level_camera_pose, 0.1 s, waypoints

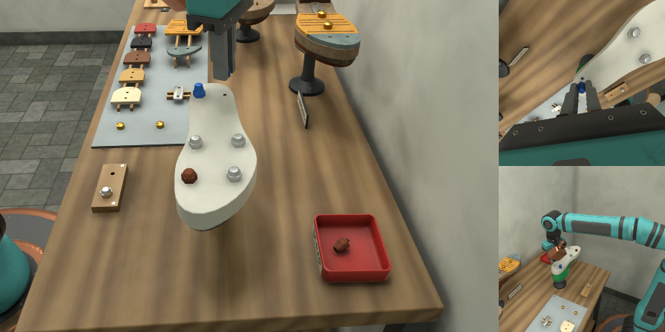R -32 289 544, 0 100 0, -36 0 -93, 15. Camera 1263, 1 66 75, 100 -1 0
R492572386500600500464500407015

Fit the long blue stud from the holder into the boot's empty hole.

R492575386500600500464500407000
